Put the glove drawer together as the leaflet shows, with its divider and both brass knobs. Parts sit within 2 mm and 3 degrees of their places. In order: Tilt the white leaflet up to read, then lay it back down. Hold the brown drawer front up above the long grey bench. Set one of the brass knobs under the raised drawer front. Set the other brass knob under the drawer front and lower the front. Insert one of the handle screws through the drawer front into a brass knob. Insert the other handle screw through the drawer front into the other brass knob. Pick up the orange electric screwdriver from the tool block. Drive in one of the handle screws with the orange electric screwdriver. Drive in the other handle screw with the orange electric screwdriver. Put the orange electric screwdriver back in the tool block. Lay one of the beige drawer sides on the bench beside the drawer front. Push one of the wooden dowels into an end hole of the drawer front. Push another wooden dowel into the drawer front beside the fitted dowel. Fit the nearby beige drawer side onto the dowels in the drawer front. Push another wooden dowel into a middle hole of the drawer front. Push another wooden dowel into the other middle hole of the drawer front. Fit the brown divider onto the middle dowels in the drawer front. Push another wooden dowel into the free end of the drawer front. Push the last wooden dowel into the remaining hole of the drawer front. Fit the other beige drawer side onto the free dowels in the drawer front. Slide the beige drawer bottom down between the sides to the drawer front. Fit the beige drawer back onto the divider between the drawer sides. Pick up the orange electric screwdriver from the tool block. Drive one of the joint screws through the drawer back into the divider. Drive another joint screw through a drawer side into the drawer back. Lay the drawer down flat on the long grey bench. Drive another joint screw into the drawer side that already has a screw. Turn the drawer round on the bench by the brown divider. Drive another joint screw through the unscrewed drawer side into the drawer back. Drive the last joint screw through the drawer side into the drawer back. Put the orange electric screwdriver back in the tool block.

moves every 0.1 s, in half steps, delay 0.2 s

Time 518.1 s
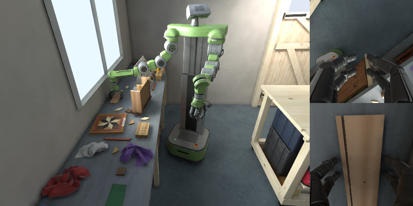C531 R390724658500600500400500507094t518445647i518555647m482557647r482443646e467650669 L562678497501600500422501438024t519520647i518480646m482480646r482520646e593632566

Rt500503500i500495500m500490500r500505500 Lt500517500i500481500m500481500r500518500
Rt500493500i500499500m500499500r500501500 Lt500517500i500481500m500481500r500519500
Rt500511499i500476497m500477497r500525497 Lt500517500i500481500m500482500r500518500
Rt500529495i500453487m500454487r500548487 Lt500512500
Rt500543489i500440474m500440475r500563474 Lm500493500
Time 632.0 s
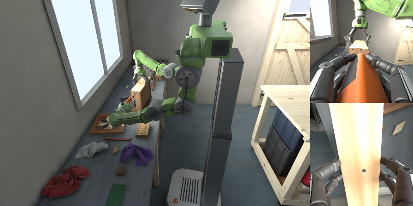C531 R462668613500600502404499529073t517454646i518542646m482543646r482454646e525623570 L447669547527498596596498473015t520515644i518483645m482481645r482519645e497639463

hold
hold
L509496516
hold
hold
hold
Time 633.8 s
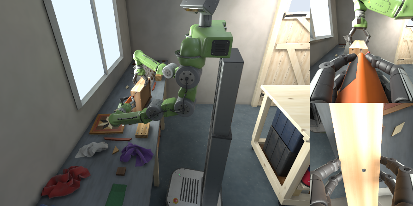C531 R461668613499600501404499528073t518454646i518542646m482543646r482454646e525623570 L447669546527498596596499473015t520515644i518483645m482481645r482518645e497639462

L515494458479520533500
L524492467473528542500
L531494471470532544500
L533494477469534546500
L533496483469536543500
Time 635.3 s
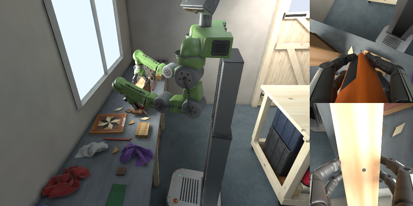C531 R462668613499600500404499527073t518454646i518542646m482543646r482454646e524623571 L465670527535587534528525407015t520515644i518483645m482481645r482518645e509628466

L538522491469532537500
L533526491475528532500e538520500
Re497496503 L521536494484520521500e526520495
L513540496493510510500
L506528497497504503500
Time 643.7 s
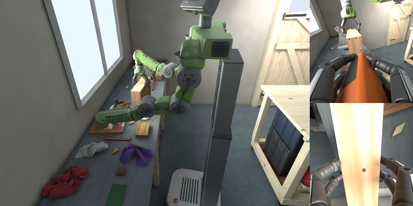C531 R462668614499600500404499527073t518454646i518542646m482543646r482454646e524622571 L439670529539516591590513459015t520515644i518483645m482481645r482518645e486630459

Ri502443476m502441475r502561475 L490500507513486482500
Ri502443476m502441475r502561475 L498496513506492489500
Ri502443476m502441475r502561475 L505498517502496496500
Ri502443476m502441475r502561475 L507498516
Ri502443476m502441475r502561475
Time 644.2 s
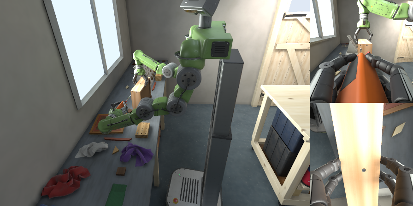C531 R462668614500600500404500527073t518454646i518542646m482543646r482454646e524622571 L434670531528498596596500472015t520515644i518483645m482481645r482518645e483633458

Ri502443476m502441475r502561475 L504496502
Ri502443476m502441475r502561475
Ri502443476m502441475r502561475
Ri502443476m502441475r502561475
Ri502443476m502441475r502561475 L503494500e490486504
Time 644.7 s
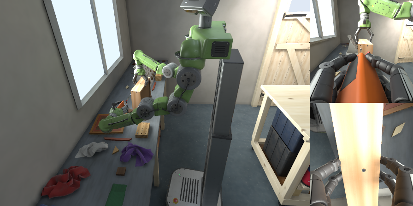C531 R462668614499600500404499527072t518453646i518542646m482543646r482454646e524623571 L435670533527498596596500473015t520515644i518483645m482481645r482518645e484633459

Ri502443476m502441475r502561475 L507486510
Ri502443476m502441475r502561475 L509478522
Ri502443476m502441475r502561475 L511484523
Ri502443476m502441475r502561475 L508488517
Ri502443476m502441475r502561475 L507496510
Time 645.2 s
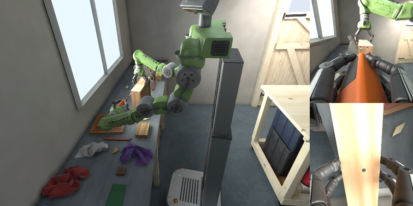C531 R461668614499600500404499527072t518453646i518542646m482543646r482454646e524622570 L435668536527498596596500473015t520515644i518483645m482481645r482518645e484631460

Ri502443476m502441475r502561475 L504498504
Ri502443476m502441475r502561475 L504498502
Ri502443476m502441475r502561475
Ri502443476m502441475r502561475
Ri502443476m502441475r502561475
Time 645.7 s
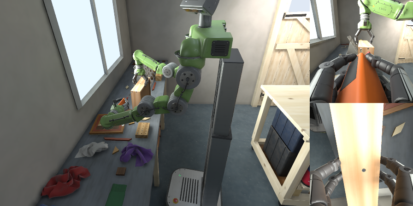C531 R461668614499600500404499527072t518453646i518542646m482543646r482454646e524622570 L436667539527498596596500473015t520515644i518483645m482481645r482518645e485631462

Ri502443476m502441475r502561475
Ri502443476m502441475r502561475
Ri502443476m502441475r502561475
Ri502443476m502441475r502561475 L503496500
Ri502443476m502441475r502561475 L504496504e500508503
Ri502443476m502441475r502561475e494496503 L505496506e503514503
Ri502443476m502441475r502561475 L505498506
Ri502443476m502441475r502561475 L504496507
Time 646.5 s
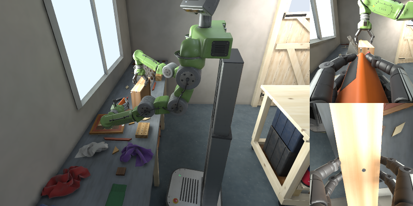C531 R462668614499600500404499527072t518453646i518542646m482543646r482454646e524622570 L436668540527498596596500473015t520515644i518483645m482481645r482518645e485632462

Ri502443476m502441475r502561475 L505498506
Ri502443476m502441475r502561475 L506498503
Ri502443476m502441475r502561475
Ri502443476m502441475r502561475 L506496503
Ri502443476m502441475r502561475
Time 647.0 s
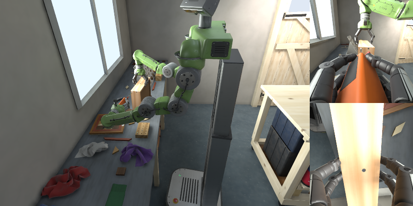C531 R462668614499600500404499527072t518454646i518542646m482543646r482454646e525622570 L436668541527498596596500473015t520515644i518483645m482481645r482518645e486634462

Ri502443476m502441475r502561475 L504496502e490486504
Ri502443476m502441475r502561475 L502496493
Ri502443476m502441475r502561475 L499494484
Ri502443476m502441475r502561475 L499498479
Ri502443476m502441475r502561475 L498496474
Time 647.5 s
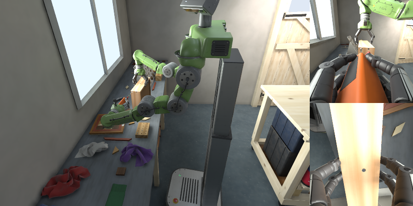C531 R462668614499600500404499527072t518453646i518542646m482543646r482454646e525622570 L436668540527498596596500473015t520515644i518483645m482481645r482518645e485632462

Ri502443476m502441475r502561475 L498498466
Ri502443476m502441475r502561475 L497502459500498500500
Ri502443476m502441475r502561475 L501506463
Ri502443476m502441475r502561475 L505508476500498500500
Ri502443476m502441475r502561475 L509504495
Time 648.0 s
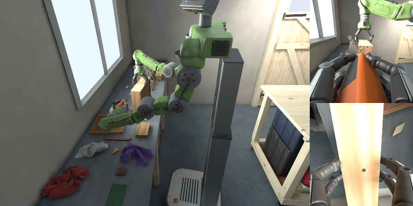C531 R462668614499600500404499527072t518453646i518542646m482543646r482454646e525622570 L435668533526498596596500474015t520515644i518483645m482481645r482518645e485632459

Ri502443476m502441475r502561475 L508500509
Ri502443476m502441475r502561475 L508496514
Ri502443476m502441475r502561475 L507496513
Ri502443476m502441475r502561475
Ri502443476m502441475r502561475
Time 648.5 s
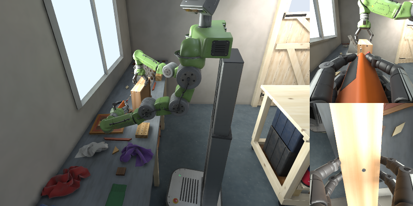C531 R462668614499600500404499527072t518453646i518542646m482543646r482454646e525622570 L436670533526498597597500474015t520515644i518483645m482481645r482518645e486633459

Ri502443476m502441475r502561475
Ri502443476m502441475r502561475
Ri502443476m502441475r502561475 L504496499e491486503
R508490503502498496500t501523492i500479492m500480492r500544477 L503496497e496498501
Rt501508498i500483494m500480492r500529486
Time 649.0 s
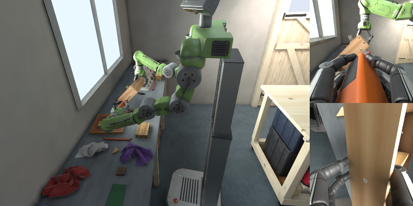C531 R462668614499600500404500527016t518477643i518509637m482509637r482478644e525623570 L436670534526498597597500474015t520515644i518483645m482481645r482518645e486633459

Rr500527487
R504490496i500475485m500470480
Rt500514495i500478486m500475485r500536482
R500484497504500510500t500506499i500485491m500483491r500528488
R502488496t500499501i500494496m500491496r500520493
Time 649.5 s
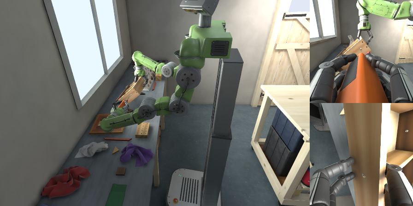C531 R463670614505600499404505526016t519479643i518510642m482512642r482478643e523621571 L436670534526498597597500474015t520515644i518483645m482481645r482518645e487633459

Rt500492502i500503499m500500499r500510497
Rt500485503i500512502m500509502r500500501
Rt500481503i500519504m500517504r500490503
Rt500499501m500513503r500489504
Rt500503500i500510502m500511502r500489502
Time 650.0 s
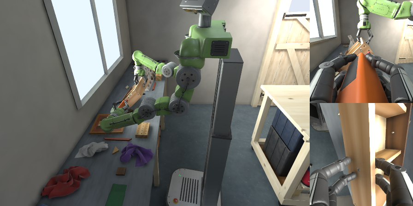C531 R463669614503600500404503526039t519467646i518522645m482523645r482480644e524621571 L436670534526498597597500474015t520515644i518483645m482481645r482518645e487633459

Ri500504501m500505501r500495501
Ri500502500m500502500r500497500
hold
R501500499
hold
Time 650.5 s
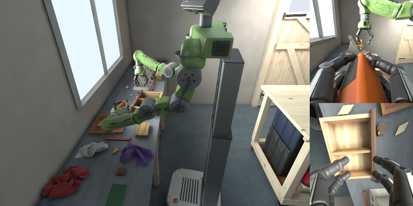C531 R463668614502600501404501527050t519467647i518533647m482533647r482467647e525622570 L436670534526498597597500474015t520515644i518483645m482481645r482518645e486633459

hold
L503496497
hold
hold
hold
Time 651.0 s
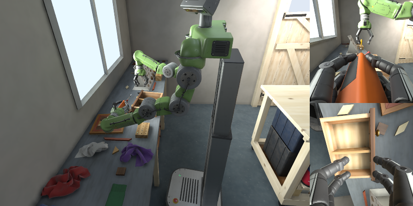C531 R463668614501600501404501526050t519467647i518533647m482533647r482467647e525622570 L436670534526498597597500474015t520515644i518483645m482481645r482518645e486633459

B499500500
B490501500
B476502500
B462503500
B459503501
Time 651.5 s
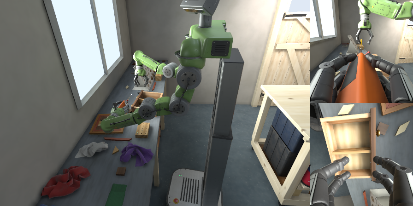C531 R464669613502600500404502526050t519467647i518533647m482533647r482467647e526622570 L437670533526498597597499474015t520515644i518483645m482481645r482518645e487633459

B465503501
B481501500
hold
hold
hold
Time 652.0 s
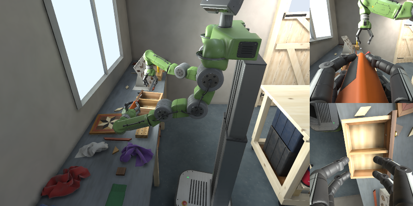C531 R484667606500600501404500526050t519467647i518533647m482533647r482467647e542622564 L457668526526498597597501474015t520515644i518483645m482481645r482518645e504633453

hold
hold
hold
hold
hold
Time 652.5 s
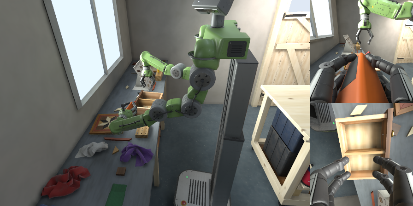C531 R479669608502600500404502526050t519467647i518533647m482533647r482467647e541622565 L452670528526498597597499474015t520515644i518483645m482481645r482518645e503633453

hold
hold
R517524509t500505500i500496500m500495500r500505500 L500500500
R543546514500498503500i500495500
R566572520500496503500t500505500i500495500m500494500r500505500
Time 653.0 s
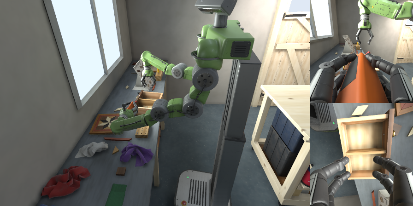C531 R479669608502600500404502526050t519467647i518533647m482533647r482467647e541622565 L452670528526498597597499474015t520515644i518483645m482481645r482518645e503633453

R574584526500496503500t500501500i500499500m500499500r500501500
R571592529500496503500t500510497i500486496m500485496r500515496
R563586529500496503500t500502500i500498500m500498500r500503500
R549570523501496501500t500508498i500489497m500488497r500511497
R535548514501498501500t500497501i500504501m500506501r500495501
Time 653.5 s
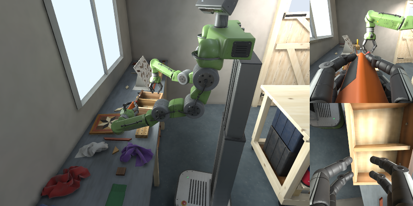C531 R496690615499600500403499523030t519477645i518523645m482522645r482478645e551634563 L453669528526498597597500474015t520515644i518483645m482481645r482518645e503633453

R521522505i500504501r500495501
R511504500501500501500
Rm500503501
hold
R500502497e497490500 Le489486502
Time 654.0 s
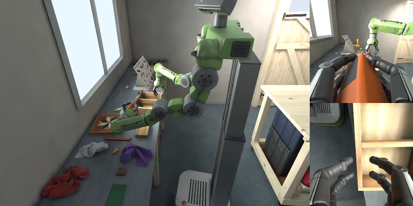C531 R502698618498600500402498522035t519475646i518525646m482526646r482474646e556640562 L453670528526498597597500474015t520515644i518483645m482481645r482518645e503633453

R506524495501500501500
R510546493
R511562495501498501500
R504558499
R501552499
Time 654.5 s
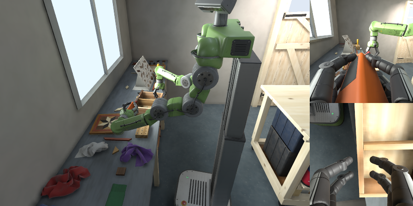C531 R503705617498600501402498522035t519475646i518526646m482526647r482474646e558641561 L453670528526498597597500474015t520515644i518483645m482481645r482518645e502632454

R500538497
R501520499
hold
hold
hold
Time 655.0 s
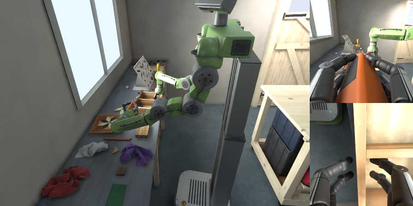C531 R503715617497600501402497521035t519475646i518526646m482526647r482474646e558645561 L453670528526498597597500474015t520515644i518483645m482481645r482518645e502632454

hold
Rt500502500i500498500m500497500r500502500
Rt500504500i500496500m500495500r500505500
Rm500495500
Rt500504500i500496500m500495500r500504500
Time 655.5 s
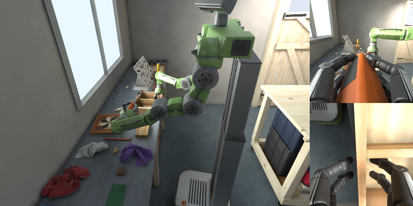C531 R503715617497600501402497521033t519476646i518525646m482525647r482475646e558645561 L453670528526498597597500474015t520515644i518483645m482481645r482518645e502632454

Rt500504500i500496500m500495500r500504500
Rt500504500i500496500m500495500r500504500
Rt500504500i500496500m500495500r500504500
Rt500504500i500496500m500495500r500504500
Rt500504500i500496500m500495500r500504500
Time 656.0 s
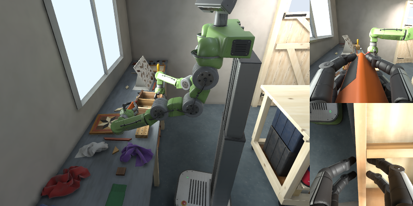C531 R503715617497600501402497521021t519482646i518519646m482517647r482481646e558645561 L453670528526498597597500474015t520515644i518483645m482481645r482518645e502632454

Rt500504500i500496500m500495500r500504500
Rt500504500i500496500m500499499r500505500
Rt500499500i500496500m500500499r500505500
Rt499500500i500501500m500498499r500501500
Rt500515493i500480490m500476489r500520490
Rt500529484i500461475m500458474r500539474
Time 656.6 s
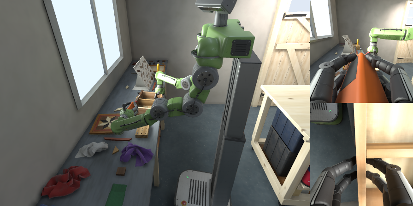C531 R503715617497600501402497521012t519486647i518514647m482514647r482487647e558645561 L453670528526498597597500474015t520515644i518483645m482481645r482518645e502632454

Rt500536474i500452460m500449457r500549458
Ri500453462m500451458r500548460
Rt500535475
Rt500534476r500547461
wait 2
R499492499500502497500
R499488499500502494500
R494478500499500493500
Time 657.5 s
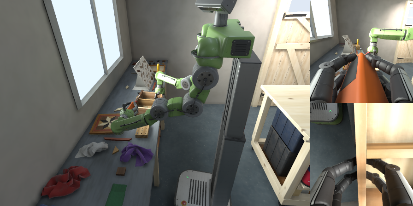C531 R503716617498600501402497521006t518490645i518512645m482512646r482489645e558645561 L453670528526498597597500474015t520515644i518483645m482481645r482518645e502632454

R492470500498500489500
R487460501496500484500
R487458501496500481500
R484456501496502481500
R483458502496502479500
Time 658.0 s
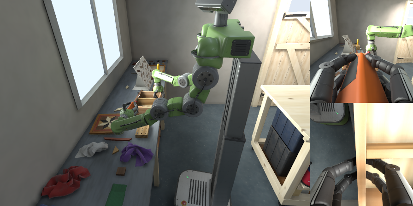C531 R501710618508600499403508521006t518489645i518512645m482511646r482489645e553641564 L453670528526498597597500474015t520515644i518483645m482481645r482518645e502632454

R483462502496500481500
R484468501496500484500
R489474500499502490500
R493482498499502493500
R496488498
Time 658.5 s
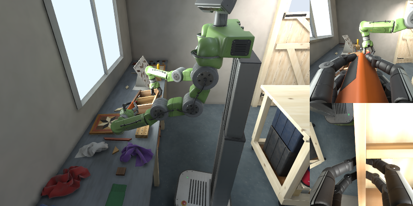C531 R498702619525597495405525520006t518489645i518512645m482512646r482489645e542632571 L453670528526498597597500474015t520515644i518483645m482481645r482518645e502632454

R499492499500500500500
hold
hold
L504500496t499470481i499545467m499547466r499453466
L520520492
L540544487499498501500
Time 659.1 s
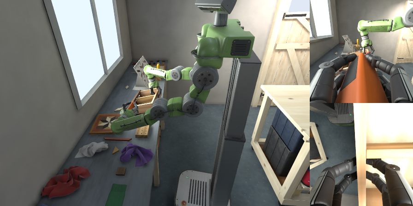C531 R497701619527596495406527520006t518489645i518512645m482512646r482489645e539630572 L453670528526498597597500474015t520515644i518483645m482481645r482518645e502632453

L561568484497496500500
L573578481499494501500
Rm500450458 L574582480499494501500
L566576482
L547560489
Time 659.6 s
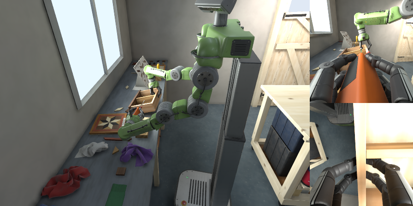C531 R497701619527596495406527520006t518489645i518512645m482512646r482489645e539630572 L464683525523500597597500477015t521514644i518483645m482481645r482518645e511638452

L531546495503500500500
L518526502
L514512509501502499500
L507500513
L507498513
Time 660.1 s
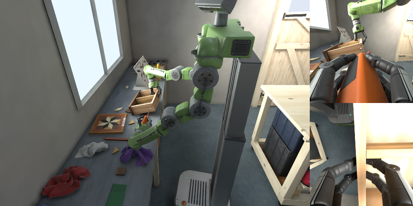C531 R497701619527596495406527520006t518489645i518512645m482512646r482489645e539630572 L475698524522498598598500478015t521514644i518483645m482481645r482519645e516645451

L504498507
Rt500534477m500450457r500547462
hold
hold
L501496499
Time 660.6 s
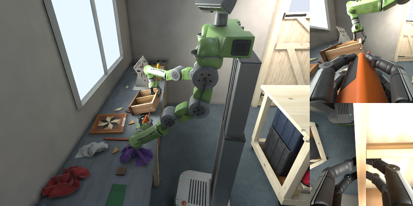C531 R497701619527596495406527520006t518489645i518512645m482512646r482489645e539630572 L476698526523498597597500477015t521514644i518483645m482481645r482518645e515645452

L503496500
L503492509
L504488516e513504505
L506488519e515508505
L507494516e513508505
Re497498503 L504496510e506508503
